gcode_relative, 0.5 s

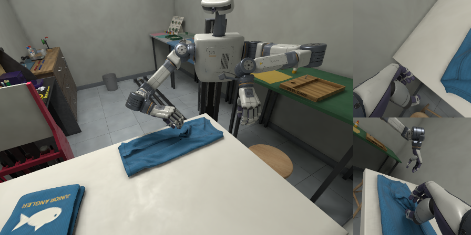R 549 -251 863, 9 46 -88, 16 87 47, 26, tips 15 26 124, 21 67 125, 4 67 125, -13 68 122, -28 70 109. L 561 44 903, 0 0 -100, -100 -8 0, 42, tips 15 -18 124, 21 -75 126, 4 -76 125, -12 -76 122, -27 -78 109. Base. Camera 1184 -205 1362, -81 -6 -58, -4 100 -5

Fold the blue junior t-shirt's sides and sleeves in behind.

T1 G91 G1 X-12.1 Y26.9 Z-11.9 A1.1 B-0.1 C9.7 S26.1
T2 G91 G1 X0.0 Y0.0 Z0.0 A0.0 B0.0 C0.0 S42.1
